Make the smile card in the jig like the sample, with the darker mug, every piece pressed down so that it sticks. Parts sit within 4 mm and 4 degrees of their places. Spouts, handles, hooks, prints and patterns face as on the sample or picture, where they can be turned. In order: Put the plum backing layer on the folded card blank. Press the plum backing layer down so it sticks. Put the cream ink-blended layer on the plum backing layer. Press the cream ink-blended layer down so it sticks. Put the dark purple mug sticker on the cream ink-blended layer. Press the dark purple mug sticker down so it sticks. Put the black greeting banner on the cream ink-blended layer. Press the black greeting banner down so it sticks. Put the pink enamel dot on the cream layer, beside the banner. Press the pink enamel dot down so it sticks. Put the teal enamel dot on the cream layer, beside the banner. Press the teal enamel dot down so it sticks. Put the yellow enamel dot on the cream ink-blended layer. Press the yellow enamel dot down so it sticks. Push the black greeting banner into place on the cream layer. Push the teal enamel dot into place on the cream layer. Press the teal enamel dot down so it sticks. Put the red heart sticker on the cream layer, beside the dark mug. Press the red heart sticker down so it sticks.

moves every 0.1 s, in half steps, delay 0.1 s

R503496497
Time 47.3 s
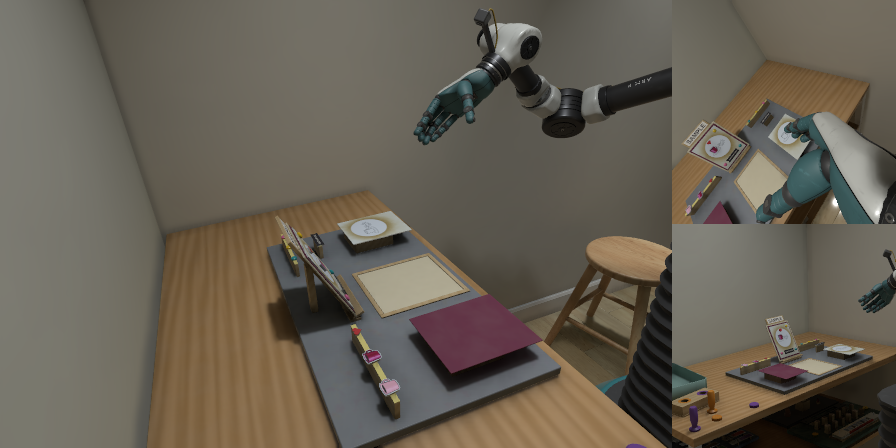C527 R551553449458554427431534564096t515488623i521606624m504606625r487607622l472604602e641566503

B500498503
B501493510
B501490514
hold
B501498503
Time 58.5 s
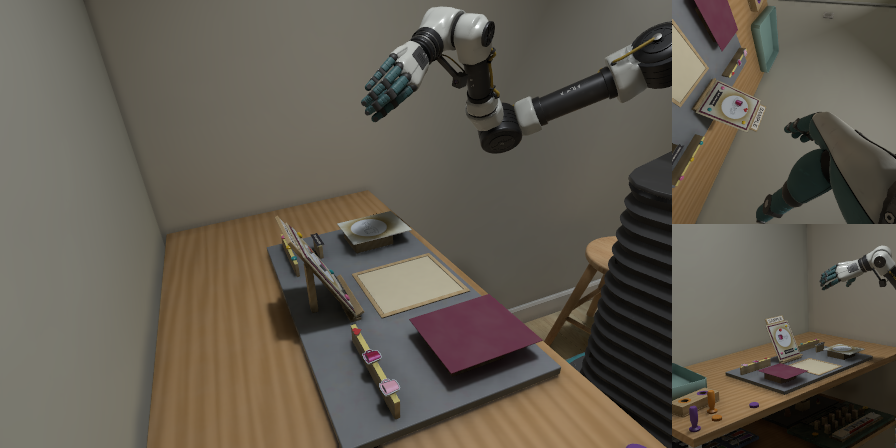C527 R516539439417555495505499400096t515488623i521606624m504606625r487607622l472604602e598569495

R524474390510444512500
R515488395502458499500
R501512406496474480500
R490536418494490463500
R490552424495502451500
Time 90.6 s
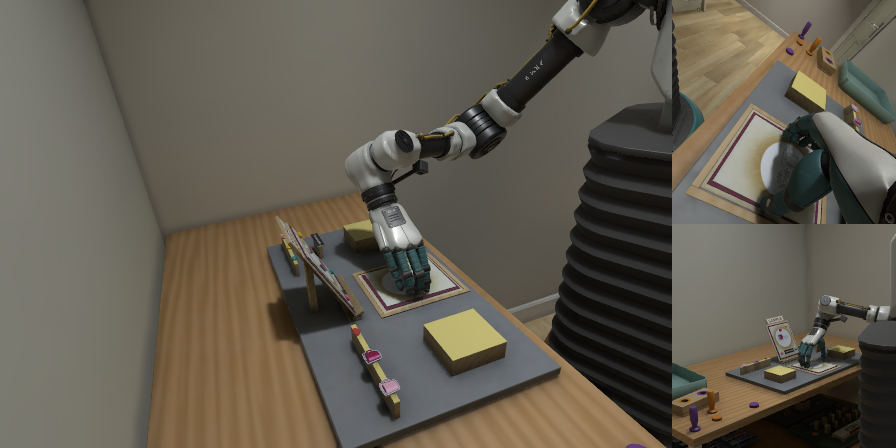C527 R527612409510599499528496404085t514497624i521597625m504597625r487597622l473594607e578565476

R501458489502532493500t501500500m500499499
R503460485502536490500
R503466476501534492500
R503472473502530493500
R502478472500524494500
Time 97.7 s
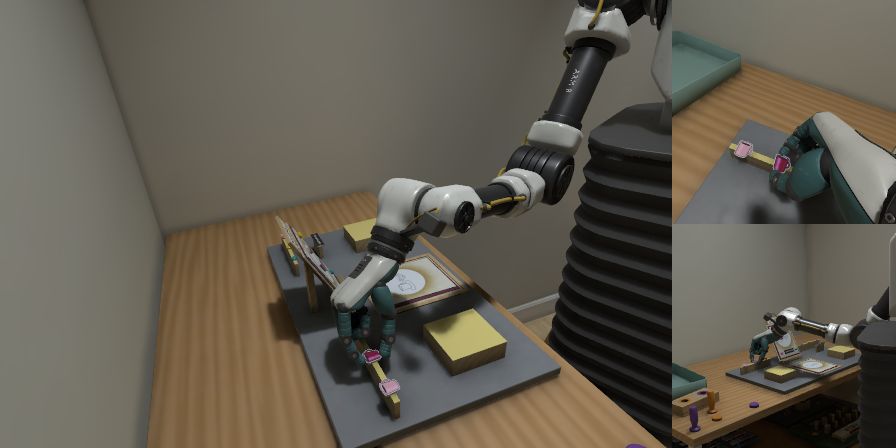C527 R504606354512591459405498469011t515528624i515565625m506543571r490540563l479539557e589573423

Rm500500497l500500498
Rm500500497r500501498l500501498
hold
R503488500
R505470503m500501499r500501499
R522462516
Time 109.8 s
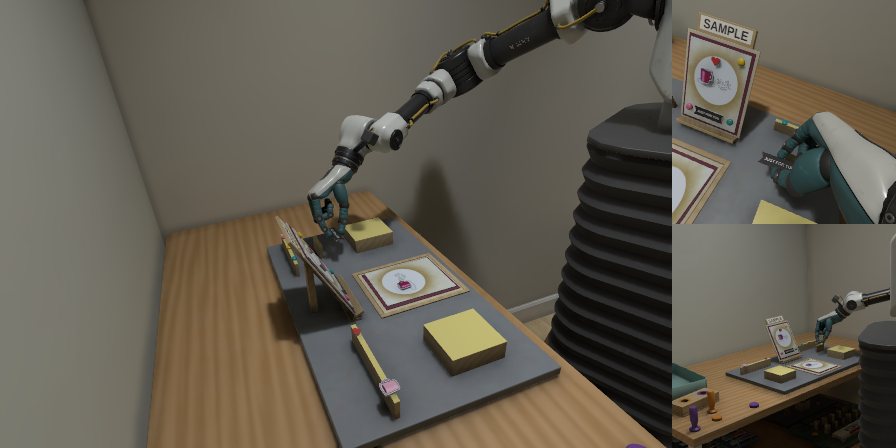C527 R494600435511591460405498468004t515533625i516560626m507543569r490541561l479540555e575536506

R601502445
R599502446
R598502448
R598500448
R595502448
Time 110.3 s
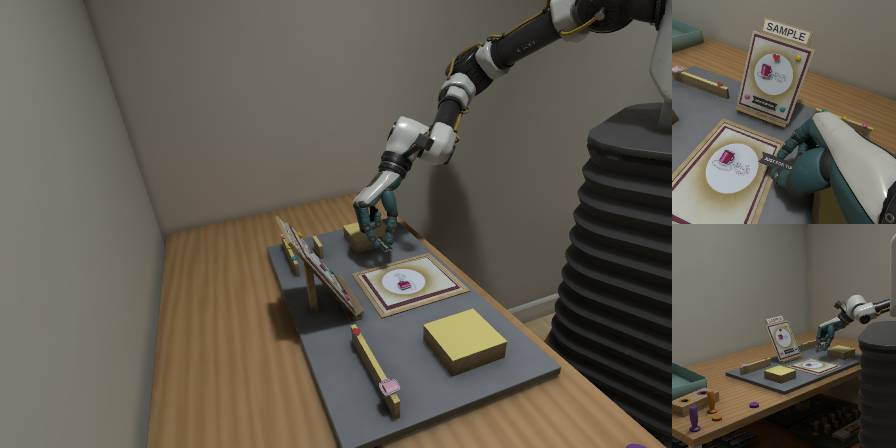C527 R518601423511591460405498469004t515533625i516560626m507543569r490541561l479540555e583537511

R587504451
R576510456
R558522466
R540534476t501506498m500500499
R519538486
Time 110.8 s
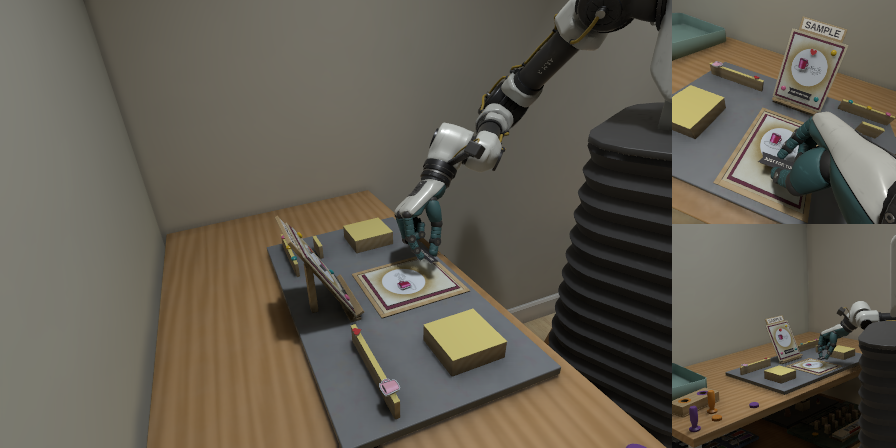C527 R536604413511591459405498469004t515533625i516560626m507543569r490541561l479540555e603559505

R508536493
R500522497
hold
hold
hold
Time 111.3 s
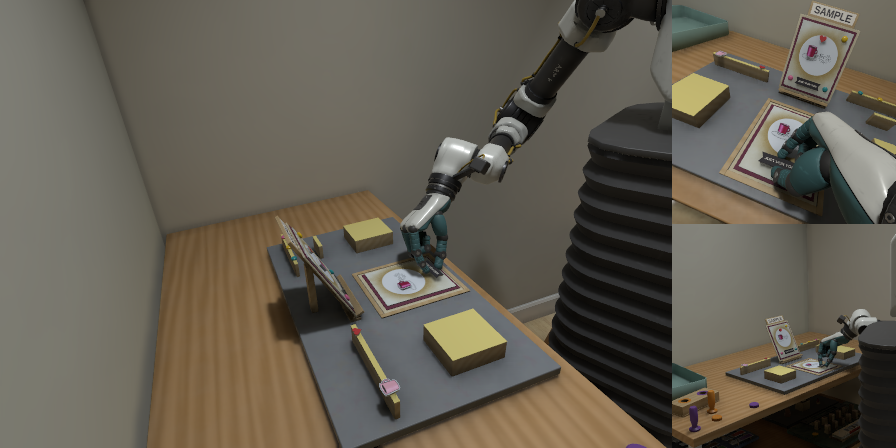C527 R538611412511591459405498468003t515534624i516561626m507544568r490541561l479540555e611567498

hold
Ri500498499
R500498497t499498501i499501500m499500506r500499505l500499504
Rt499499501i500498500m499500505r500499504
Ri500498500m500500502r500500501l500500501
Rt500499501i500501501m500500501r500500501l501500500
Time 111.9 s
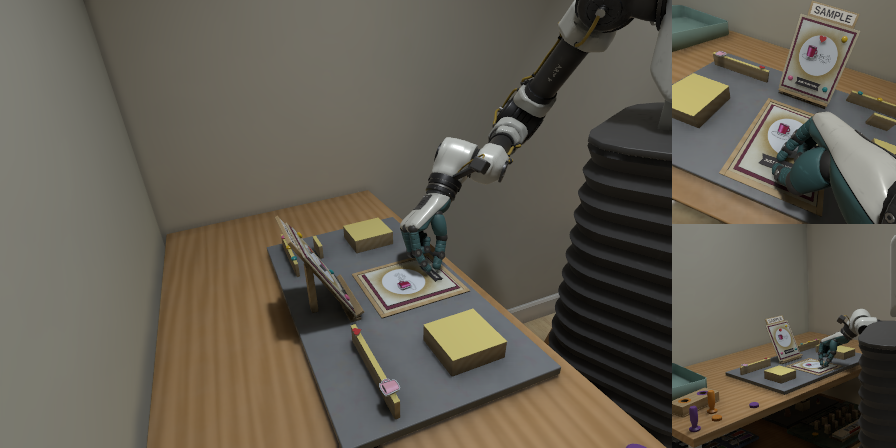C527 R538611412511591459405498468000t515537624i516556625m506543572r490540565l479539558e611567498

Rt500492501i499510501m500500502l500500501
Rt500492500r500500502
Ri499507500
hold
hold
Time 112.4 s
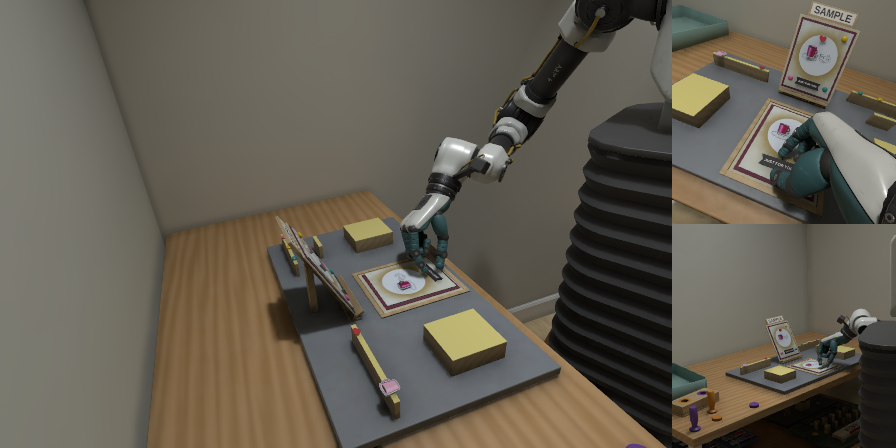C527 R538611412511591459405498469009t515530624i515564626m506543575r490540566l478539559e611567498

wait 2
R500494497
R502492499500498497500
R507490499505494490500
R510492502505492485500
hold
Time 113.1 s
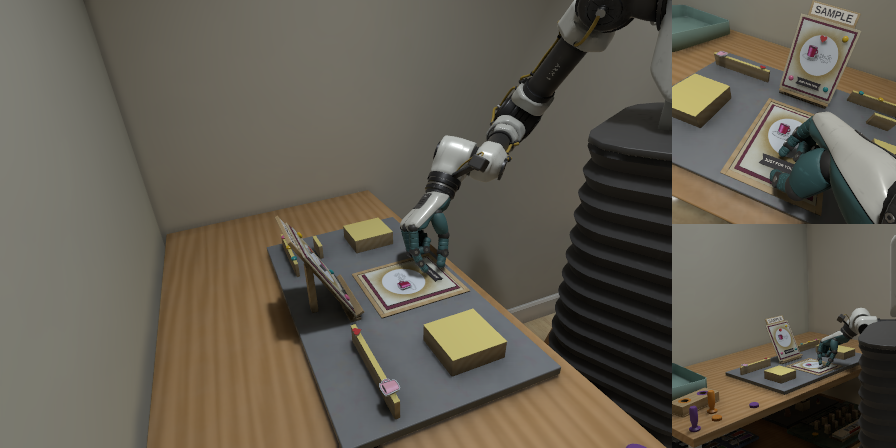C527 R538610412514591460406501467010t515529624i515564626m506543575r490540566l478539559e609565500

R503498500
R503498497502500499500
hold
hold
R507498499
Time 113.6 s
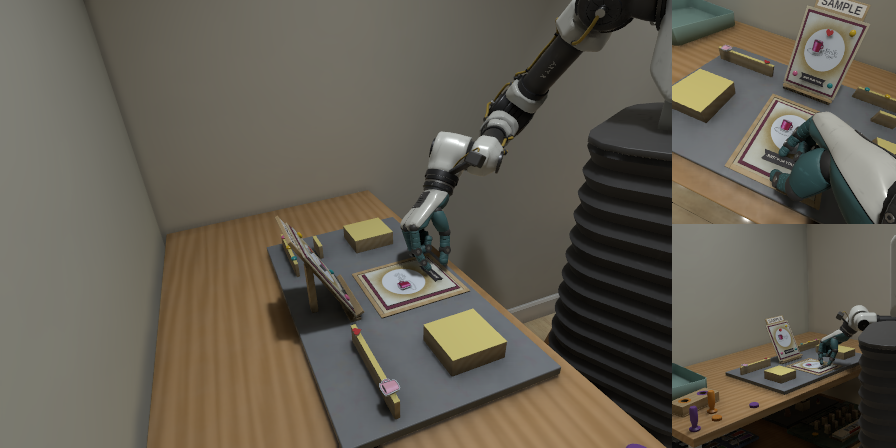C527 R539609413520591462407506465010t515529624i515564626m506543575r490540566l478539559e606563501

R513500502
R513504502
R506510500
R502512499
R500512497
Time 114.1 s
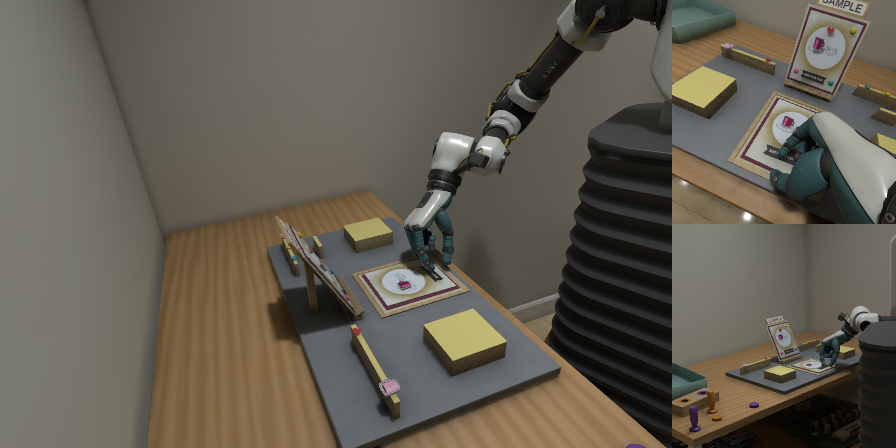C527 R541611413520591462407506465009t515529624i515564625m506543575r490540566l478539559e608564501

R502510499
hold
hold
R503496500i499503500
R501480502
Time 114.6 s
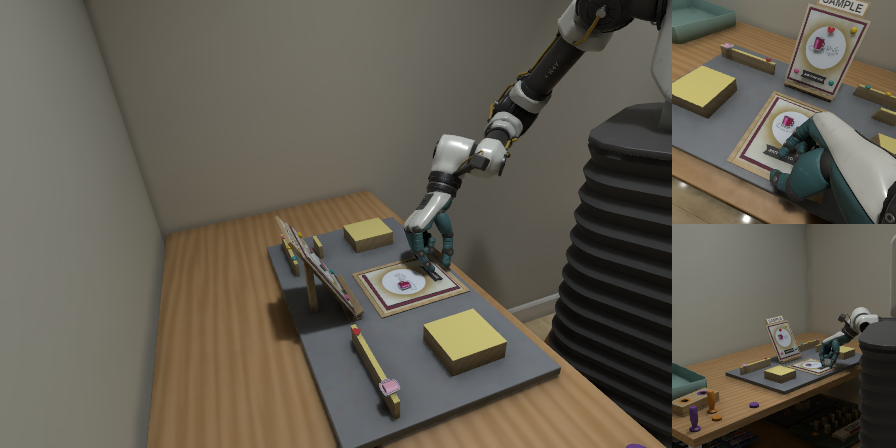C527 R541611413519591462406505465009t515529624i516563625m506543575r490540566l478539559e608564501

R497460505
R489448512
R483456520i500500501
R477468528500502500500i500499500
R475478529500504503500i500499500
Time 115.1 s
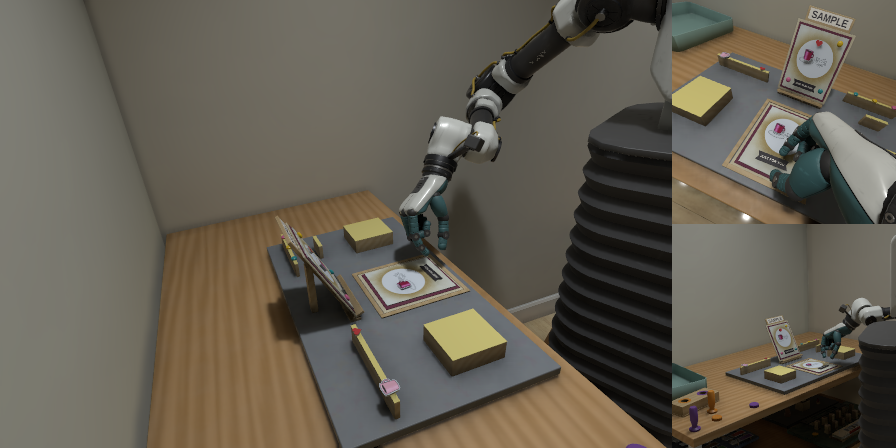C527 R539602417520591462406506465010t515529624i515566626m506543575r490540566l478539559e597550511

R486486517500500500500e397344515
R497494503500496497500e428398496
R502498496e465454493
Re493492498
hold
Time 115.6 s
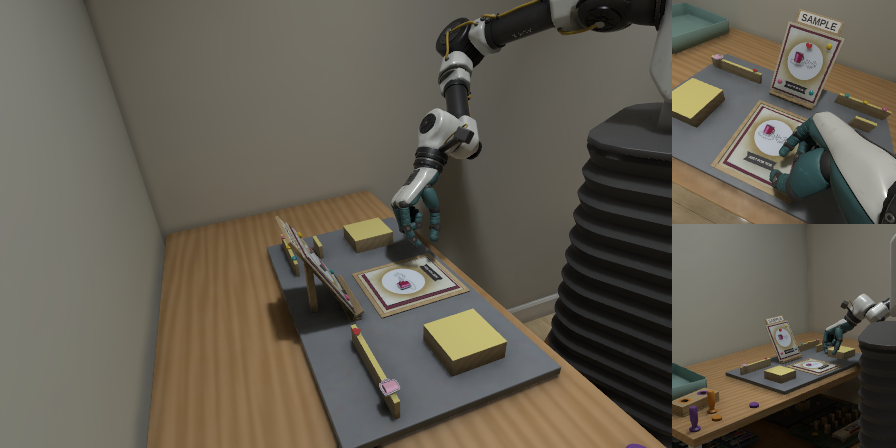C527 R536600420520591463407506465010t515529624i515565625m506543574r490540566l478539559e578522515

hold
Rt500498501i500502501
Rt499490502i499512502
Rt499476502i499526501
Rt500467499i500533498
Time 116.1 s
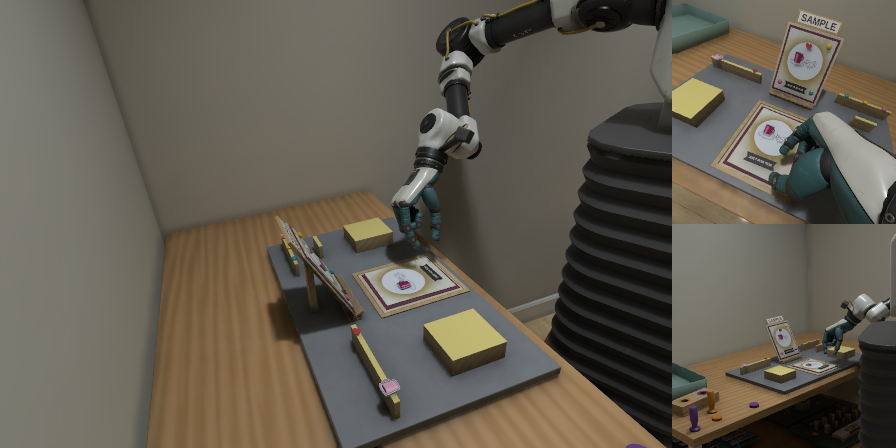C527 R536600420520591463407506465020t515523626i515572627m506543574r490540566l478539559e578522515

Rt501469497i501528496
hold
hold
hold
hold
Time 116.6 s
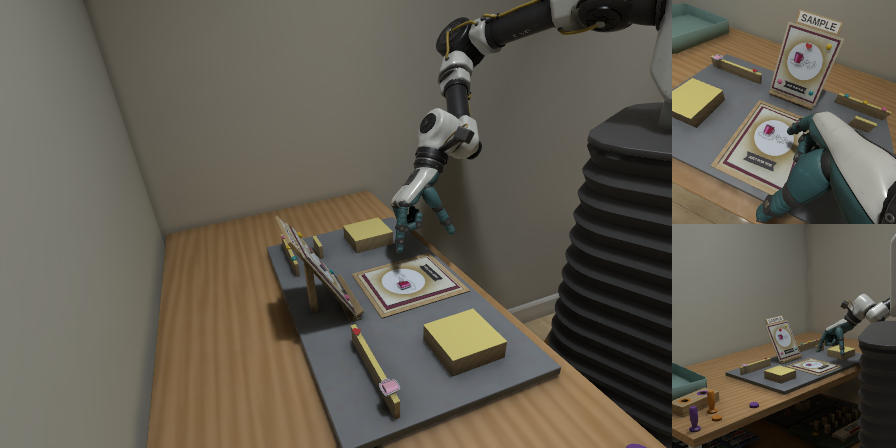C527 R536600420520591463407506465071t515488623i515605623m506543574r490540566l478539559e578522515

hold
Rt500508501i500492502
Rt500516501i500482497
Rt500515499i500483496
Rt500512494i500486488
Rt500511487i501488486
Rt500510485i501489489
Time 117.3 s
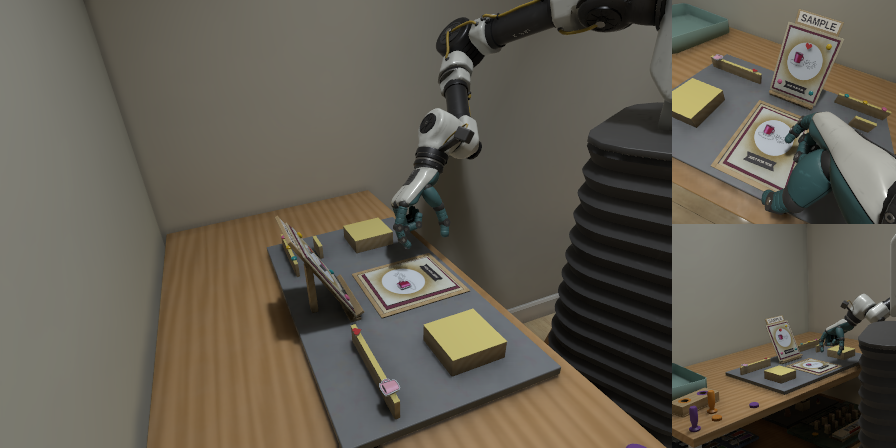C527 R536600420520591463407506465044t515505622i515585619m506543574r490540566l478539559e578522515

Rt501511488i501490494
Rt501512494i501491499
Rt501510498i501495500
Rt501509499i501495500
Rt500498499i500498499m500500499
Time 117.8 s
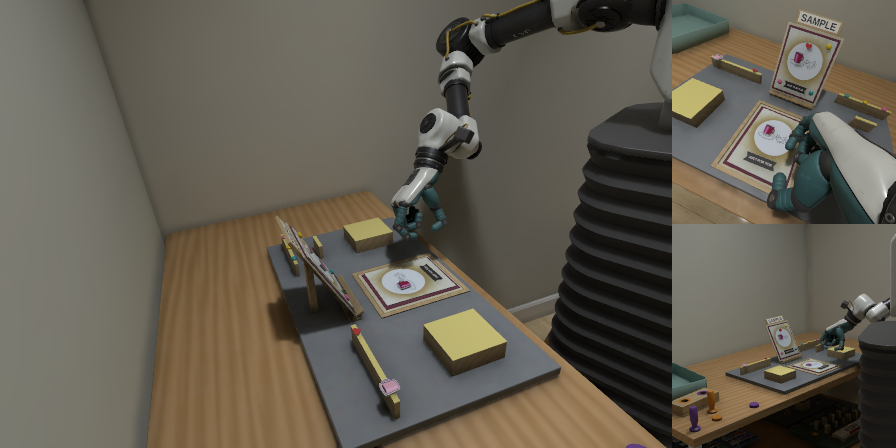C527 R536600420520591463407506465018t517523607i517569608m506543574r490540566l478539559e578522515

R492500499t500497500i500497500m500501500
R474502507501500502500t500500501i500499500m500501500
R448504516501502504500t500503500m500500501
R424506526501502504500t500505500e505522496
R410510533502502506500t500502499i500497499m500500499e515550493
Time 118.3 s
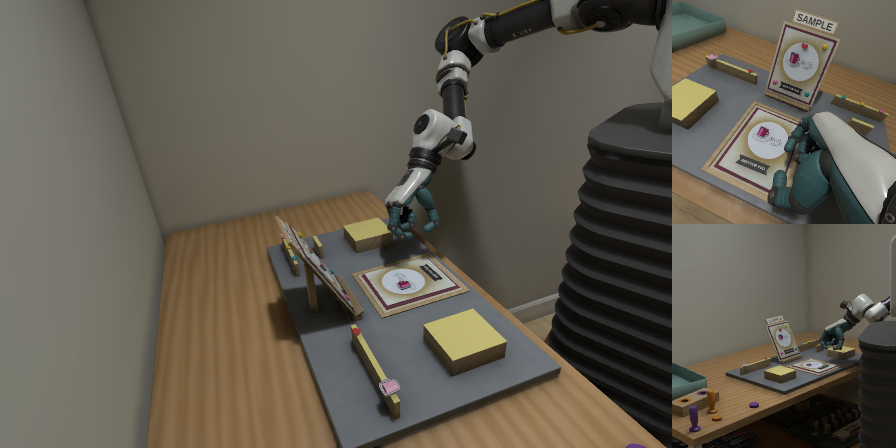C527 R531601422519591463406505465015t517525607i517566608m506544574r490540566l478539559e577521514

R401510535504502505500i500499500m500500499
R398512538504502505500t501503499i501496499m500500498r500500499l501500499
R392510537502502506500t501501500i500501500m500500501r499500500l501500500
R394512539504502507500
R395510538504502507500t500499501r500500501
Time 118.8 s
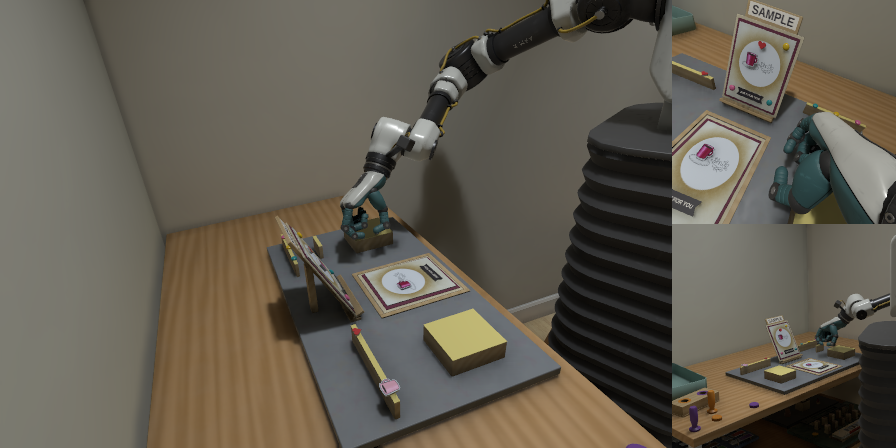C527 R507604431515592464406503467009t518529606i518563607m506544573r490540566l479539559e579535510

R394510539505502506500
R395510538504502507500
R398510538504502507500
R407508536
R417506532504500505500
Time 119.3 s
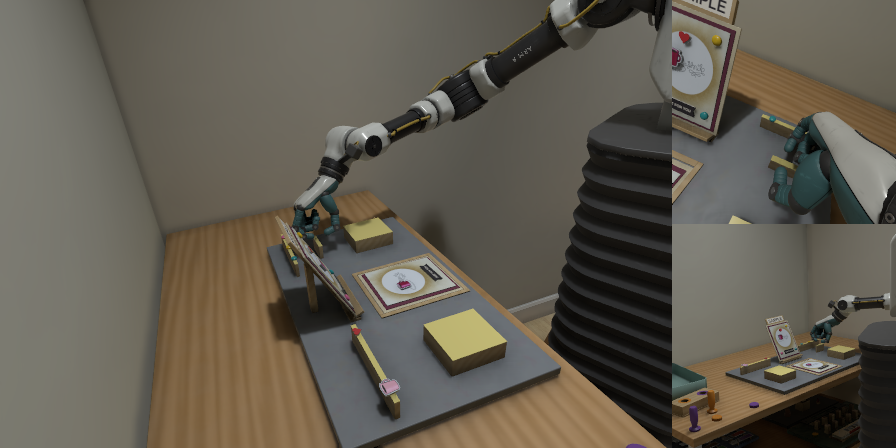C527 R480607441510593466405499468011t518528607i518566607m506544574r490540566l479539559e573549494

R430506526504500505500
R443504523505502506500
R455502518
R471498512
R487498506
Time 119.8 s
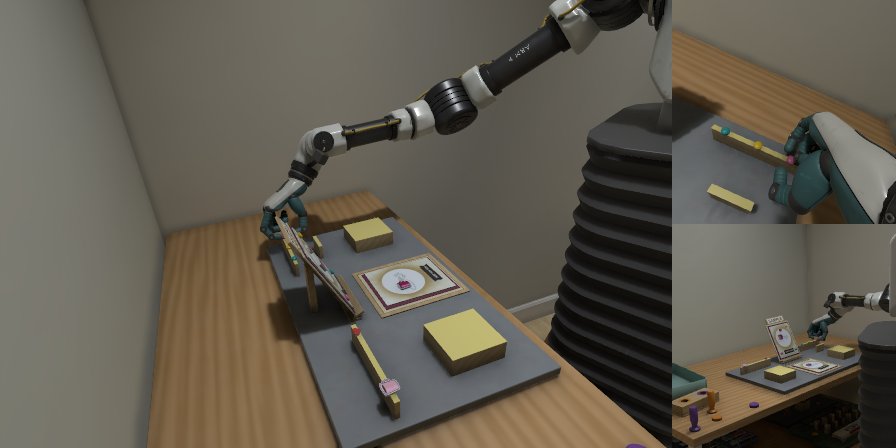C527 R463609447508594468405497469011t518528607i518566607m506544574r490540566l479539559e562549475

hold
hold
hold
hold
hold
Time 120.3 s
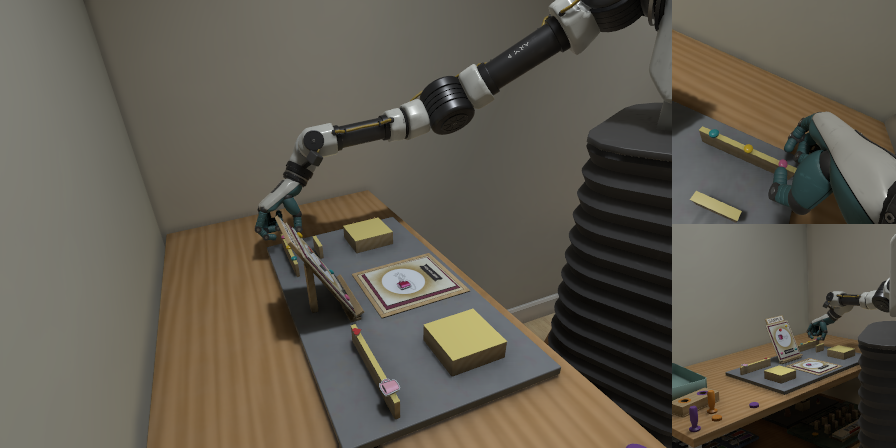C527 R461610448507595468405497469011t518528607i518566607m506544574r490540566l479539559e559548472

R506492500
R508492501
R508492501
hold
hold
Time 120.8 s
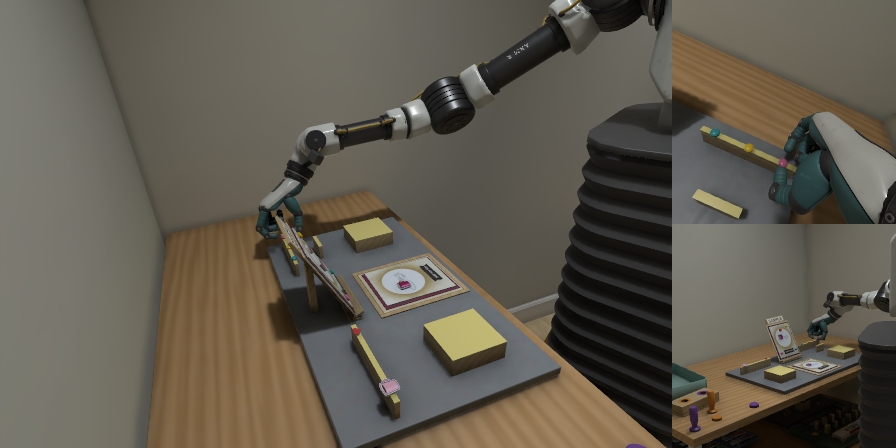C527 R461609448507595468405497469011t518528607i518566607m506544574r490540566l479539559e560548473

hold
R504498499t500505500i500495501
hold
Ri501495500
Ri501494500
Rt500501500i501494500
R504496499t500496500i501495500
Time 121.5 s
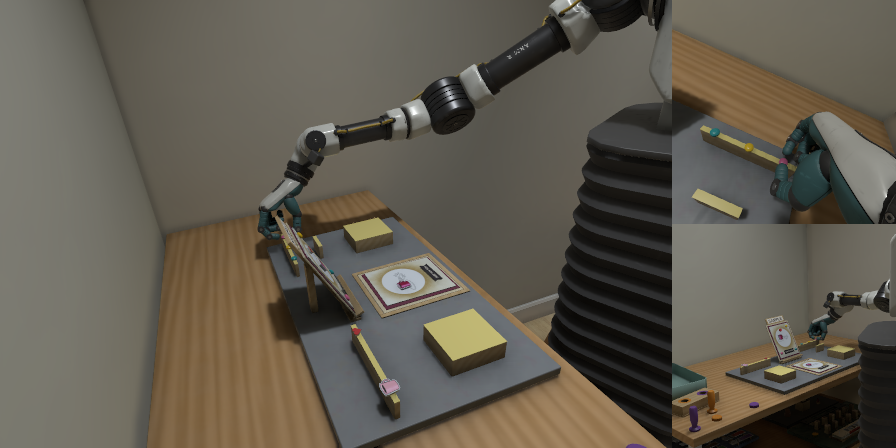C527 R461610448507595468405497469004t518533607i518560608m506544574r490540566l479539559e560548473

Ri501494499
Rt500500499i500498499r500500499
Rt500504499i500498498m500500498r500500498l500500498
Rm500500497r500500497
Rt500503499i500498498m500500497r500500497l500500497
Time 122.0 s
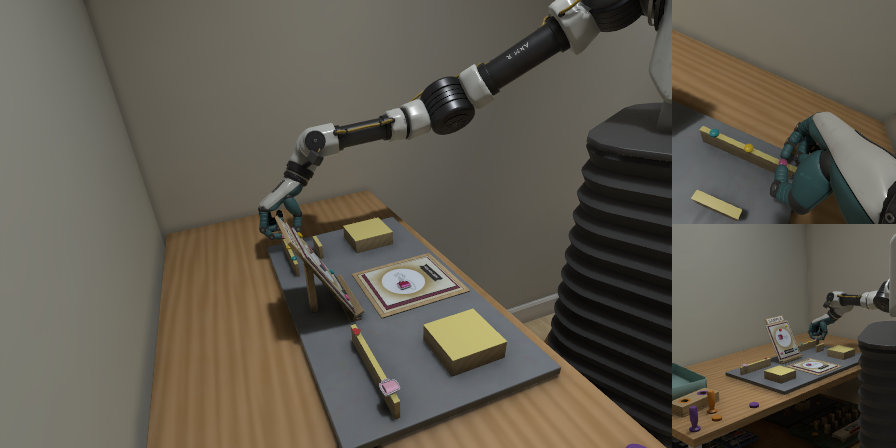C527 R461610448507595468405497469002t518532606i519555608m506544574r490540566l479539559e560548473

Rm500500497r500500497
Rm500500497l500501498
Rt500501499r500501498
Rm500500498
hold
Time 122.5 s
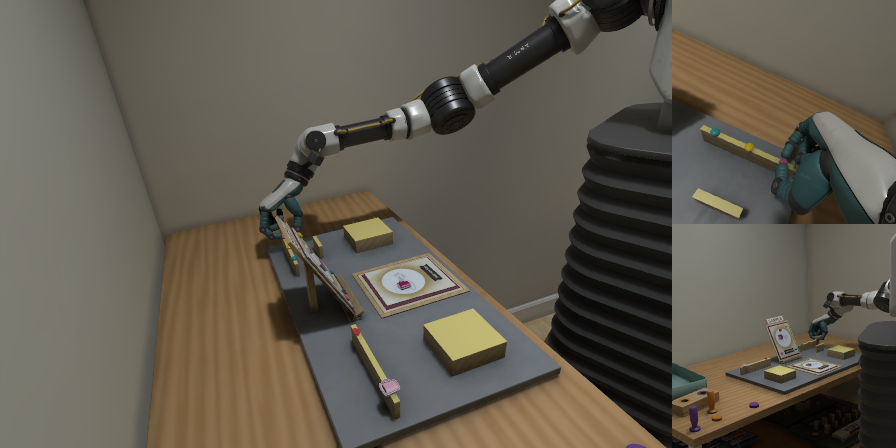C527 R461610448507595468405497469001t518534607i519556608m506544569r490540561l478540555e560548473

hold
R509476498
R515460493
R537460481
R561474466
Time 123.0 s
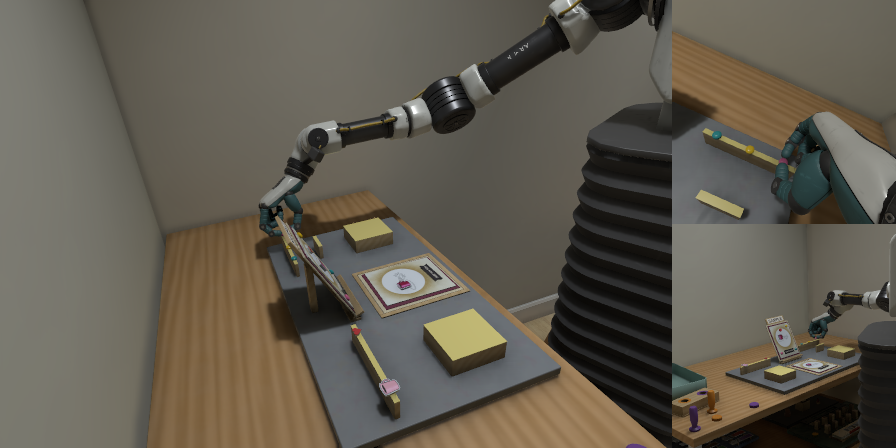C527 R463606447507595468405497469001t518534606i519556608m506544568r490541561l478540555e563549479

R583486452
R594492443
R602498438
R606500436
R603500435
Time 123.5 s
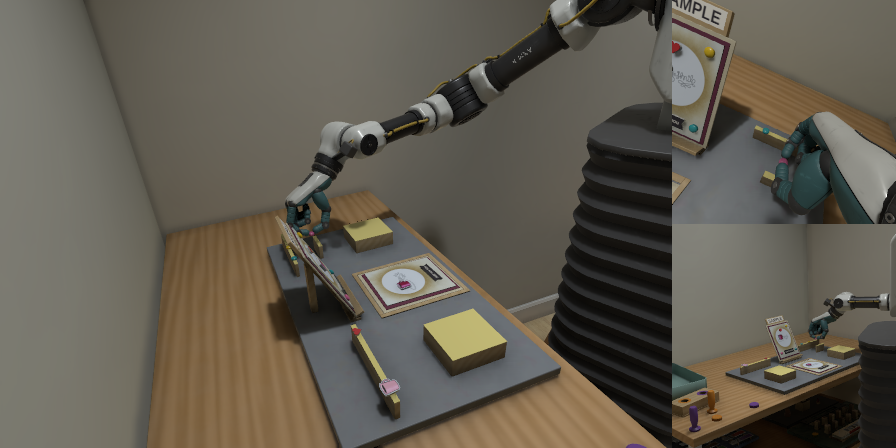C527 R481604437506595469405496469001t518533607i519556608m506544568r490541561l478540555e574550494

R601500437
R602502438
R602502438
R602502438
R601500437
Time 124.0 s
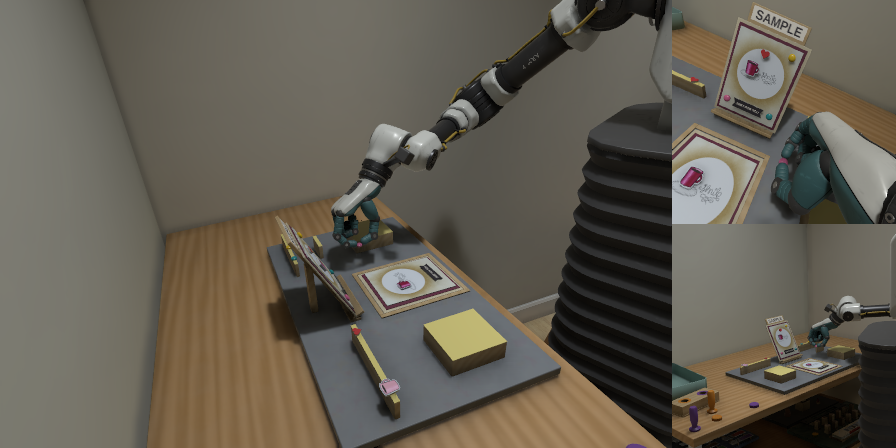C527 R506605422506595468405496469001t518533607i519556608m506544568r490541561l478540555e586556499

R600502438
R600502438
R595504442
R588506446
R570518456
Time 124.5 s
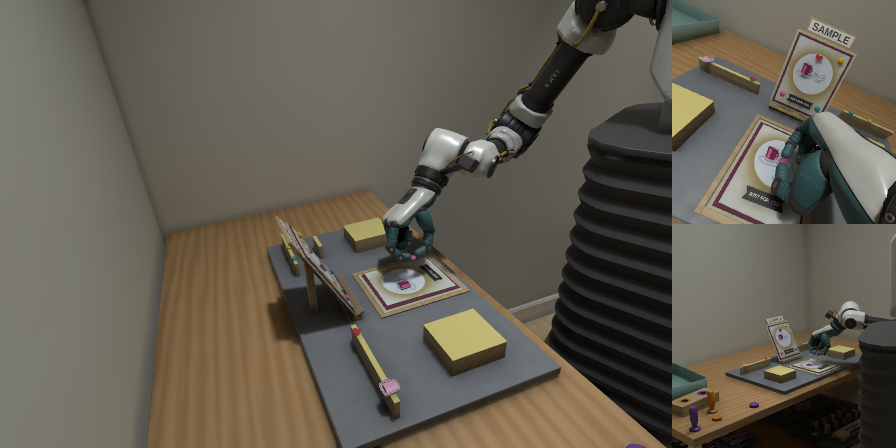C527 R530605408507595468405496469001t518533607i519556608m506544568r490541561l478540555e607573487

R551534467
R527546482
R512544492
R502530499
hold
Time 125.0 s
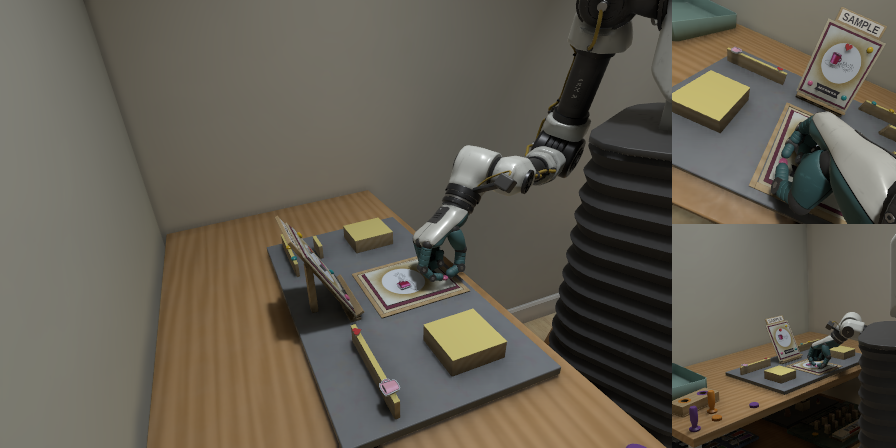C527 R541614401507595468405496469001t518533607i519556608m506544568r490541561l478540555e624581473

hold
hold
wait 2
R499500496
hold
R497500497
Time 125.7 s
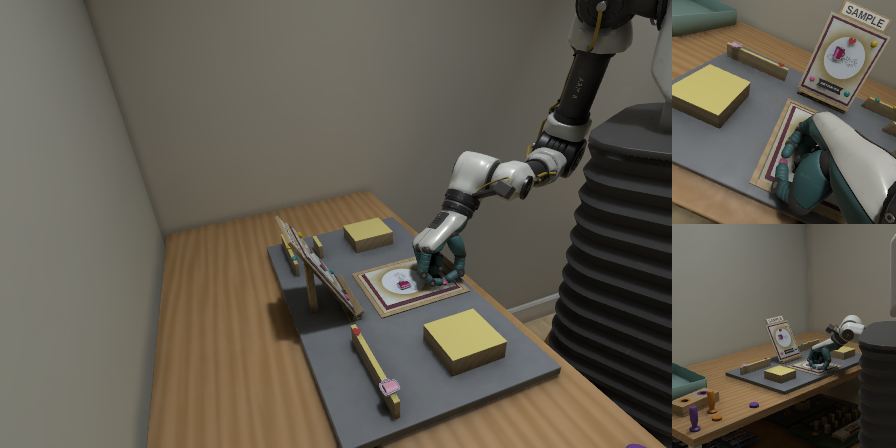C527 R541615401507595468405497469001t518533607i519556608m506544568r490541561l478540555e624581473

hold
hold
hold
R503500500
R501500502
R501500502
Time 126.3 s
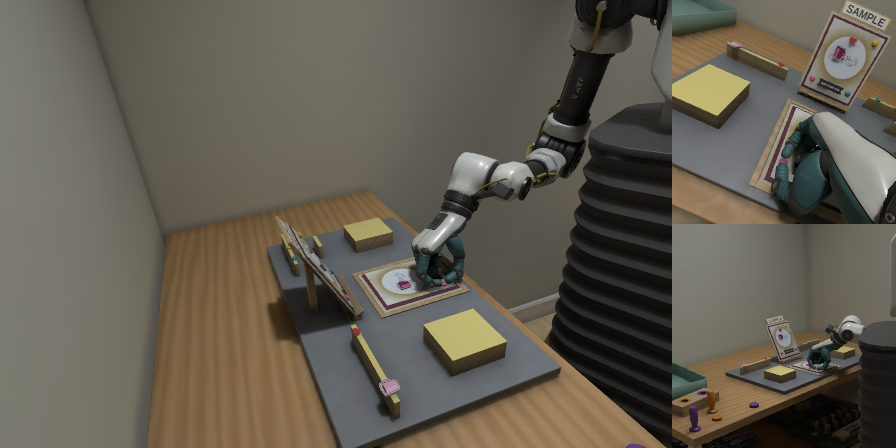C527 R540616401507594468405496469001t518533607i519556608m506544568r490541561l478540555e624581473

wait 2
R502498499
hold
Ri500498499
Rt500501500i500499500
Rt500498500i500502500
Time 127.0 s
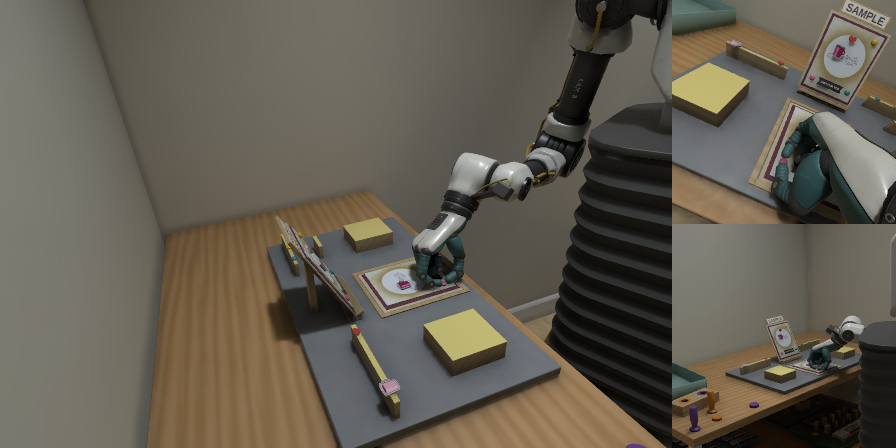C527 R540616401507594468405496469001t518533607i519556608m506544568r490541561l478540555e624581473

Rt500495501i499504500
Rt500496500i499505500
Rt500500499i500504500m500500502r500500502l500500502
Rm500499504
Rt500502500i500501500
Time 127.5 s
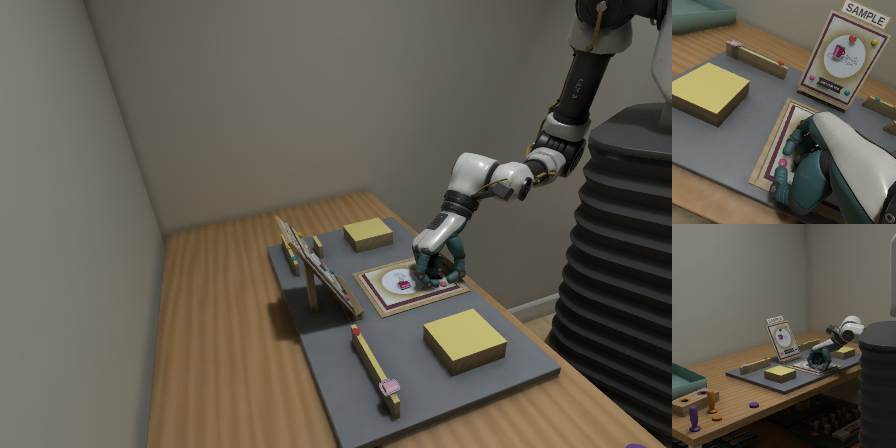C527 R540616401507594468405496469007t518530606i518561608m506544569r490541562l478540556e624581473

R502494499m500500504r500500502l500500501
R502486499l500500501
R504482499502498496500r500500502
R508486501505494488500
R511492501505494485500r500499501l500499501
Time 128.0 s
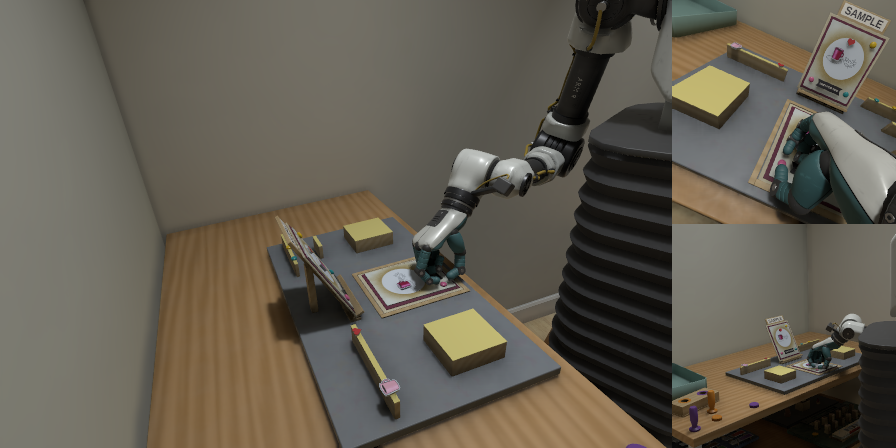C527 R541614401509595469405498468006t518532607i518562608m506543574r490541565l478540558e623581474

Rr500499501
Rl501499501
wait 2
R508498501
R515498503
R515506503
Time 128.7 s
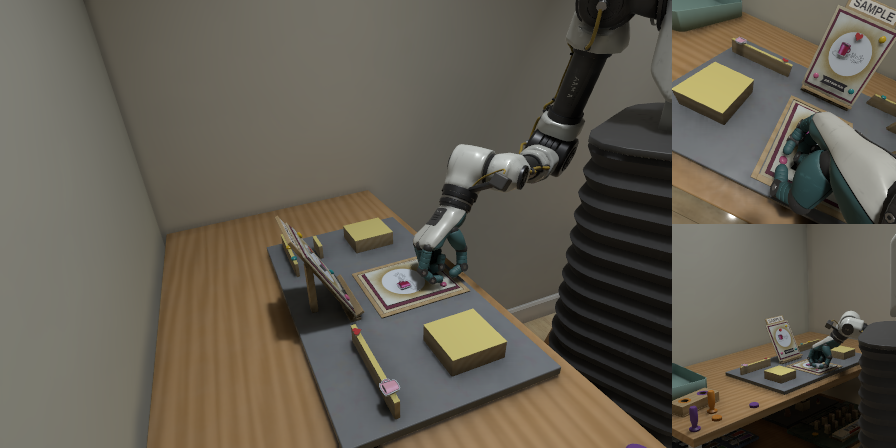C527 R543614402515594471406504466006t518532607i518562608m506543574r490540566l479539559e620580475

R508514501
R504518499
R500512497
R502510499
Ri499502502
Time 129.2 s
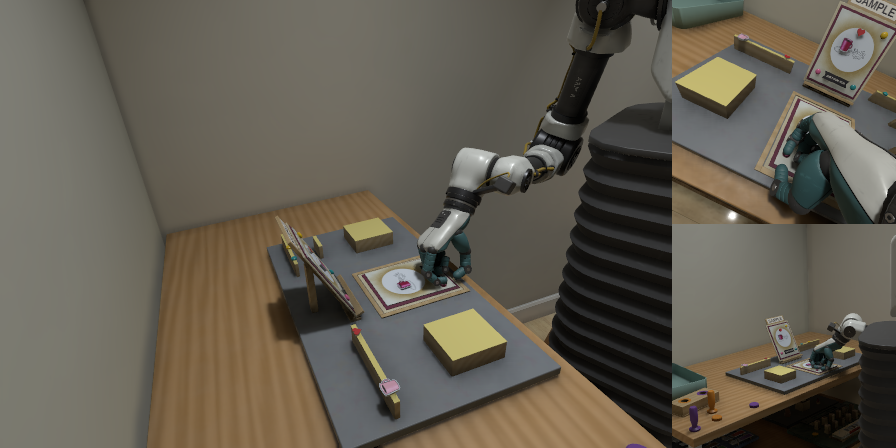C527 R544616402514594470406503466005t518532607i518561606m506543574r490540566l479539559e623580475

hold
hold
R503488500t500496500i499507503
R498466501i498508503
R474444512500500500500i499508502
R444440524500502503500i500501500
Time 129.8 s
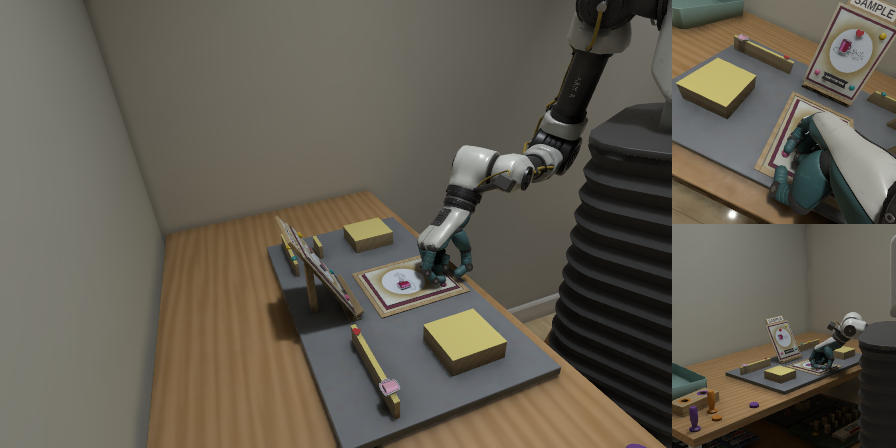C527 R544613403515594471406504466011t518529607i517566609m506543574r490540566l479539559e622580476

R416458541498502504500i501498499
R399480548
R390492553500500503500i500498499
R390494550498502504500
R390494547
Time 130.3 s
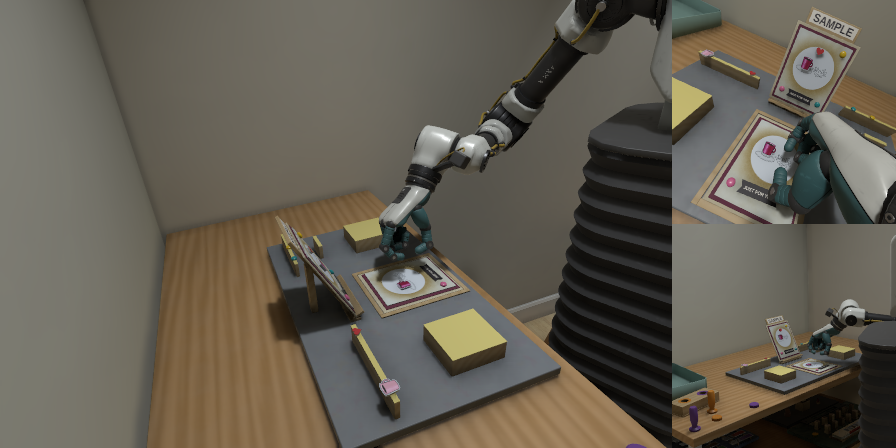C527 R524606412513594470406502467012t518528607i518566608m506543574r490540566l479539559e597566494

R390494544498502504500
R385494535
R384496528500502506500
R388496517
R400496512
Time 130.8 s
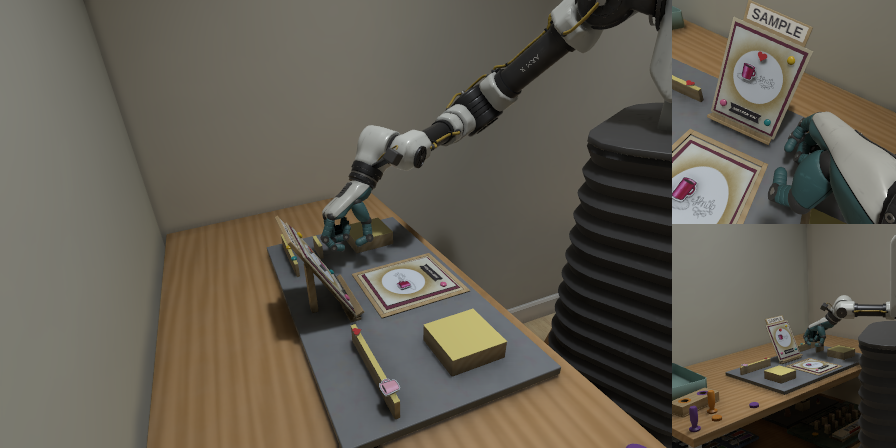C527 R496605422510594468405499468012t518528607i517566608m506543574r490540566l479539559e581557493

R412496508500502503500
R426496506
R444496506
R459494504501500504500
R477496504
